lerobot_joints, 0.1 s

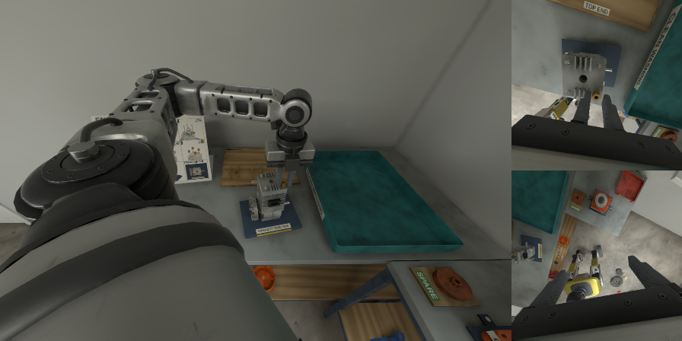R joints 159 38 -121 91 -39 107 -135, 346 -209 541, 0 0 -100, 0 -100 0, 110. L joints 87 72 -89 123 88 -89 109, 358 287 205, 0 0 -100, 84 -54 0, 21. Torso joints 470. Base. Head 53 42. Camera 90 67 549, 45 59 -67, 80 -60 0
{"right_j1.pos": 159.2, "right_j2.pos": 37.9, "right_j3.pos": -121.5, "right_j4.pos": 90.5, "right_j5.pos": -39.2, "right_j6.pos": 107.3, "right_j7.pos": -134.7, "right_grip.pos": 100, "left_j1.pos": 87.3, "left_j2.pos": 71.8, "left_j3.pos": -89.0, "left_j4.pos": 123.0, "left_j5.pos": 88.3, "left_j6.pos": -89.2, "left_j7.pos": 108.6, "left_grip.pos": 19, "t1.pos": 469.5, "forward.pos": 0.0, "left.pos": 0.0, "turn_left.pos": 0.0, "pan.pos": 52.9, "tilt.pos": 42.1}

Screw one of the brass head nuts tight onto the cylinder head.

{"right_j1.pos": 159.2, "right_j2.pos": 37.9, "right_j3.pos": -121.5, "right_j4.pos": 90.6, "right_j5.pos": -39.2, "right_j6.pos": 107.3, "right_j7.pos": -134.7, "right_grip.pos": 100, "left_j1.pos": 86.2, "left_j2.pos": 71.8, "left_j3.pos": -87.8, "left_j4.pos": 122.9, "left_j5.pos": 88.2, "left_j6.pos": -89.6, "left_j7.pos": 130.5, "left_grip.pos": 19, "t1.pos": 469.7, "forward.pos": -0.1, "left.pos": 0.0, "turn_left.pos": 0.0, "pan.pos": 52.9, "tilt.pos": 42.1}
